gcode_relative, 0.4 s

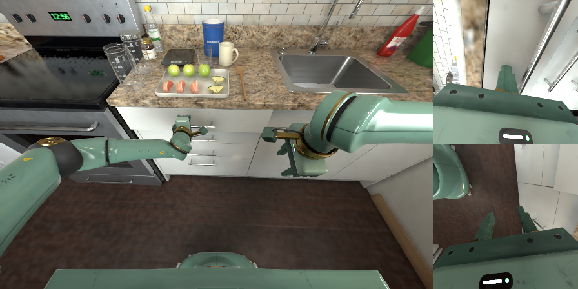R 383 -187 181, 24 0 -97, 97 1 24, 50. L 676 130 84, 98 0 -22, -22 0 -98, 0. Base. Head 0 52. Camera 175 -1 528, 62 0 -79, 0 -100 0

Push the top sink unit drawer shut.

T2 G91 G1 X17.1 Y1.1 Z-0.8 A0.0 B-0.2 C-0.4 S0.1
